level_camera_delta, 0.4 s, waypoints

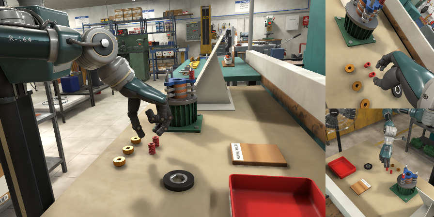R -44 205 522, -2 100 0, 92 1 38, 26, tips 15 26 124, 24 68 125, 7 67 125, -10 40 66, -22 39 60. Base. Camera 264, -2 28 96, 100 7 0

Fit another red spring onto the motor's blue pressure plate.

R501520500500500500499t500501500i500499500m500500500r500500500l500501499 B500500500
